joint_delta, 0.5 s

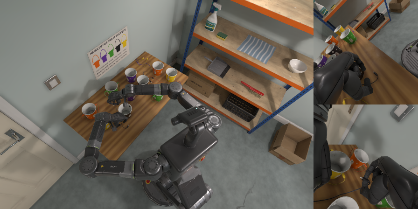R joints 89 0 -89 59 77 -43 12, 601 159 984, 11 13 -98, 63 76 17, 0, tips 18 36 106, 19 54 108, 6 45 63, -11 43 56, -22 42 51. L joints 83 55 -85 97 114 -64 -51, 443 185 938, -5 -1 -100, -5 100 0, 11, tips 18 -28 106, 17 -66 108, 6 -44 74, -10 -41 66, -21 -40 59. Torso joints 299. Base. Camera -107 375 2143, 38 -36 -85, -60 -80 7

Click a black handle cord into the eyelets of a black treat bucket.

Rt500513493i503485489m500500500r500500500l500500500 L505534477579385610742499t500500500i500500500m500500499r500500500l500500499 B500500500
